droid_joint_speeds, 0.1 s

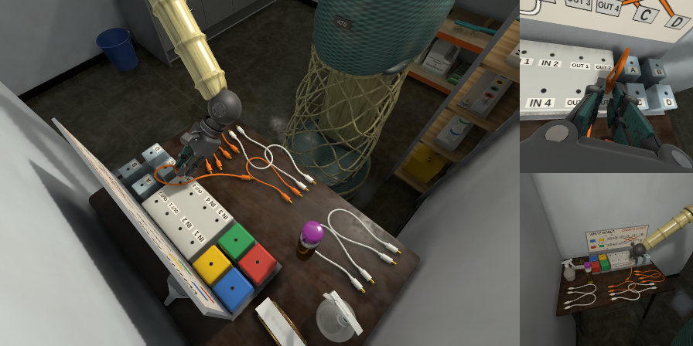R joints 113 24 42 112 48 65 -55, 802 -119 143, 66 -23 -71, -33 -94 0, 15. Torso joints 660. Base. Camera 951 336 801, -36 -35 -86, -65 76 -4

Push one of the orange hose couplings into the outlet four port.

[0.00, 0.00, 0.00, 0.00, 0.00, 0.00, 0.00, 1.00, 0.000, 0.000, 0.000, 0.00]
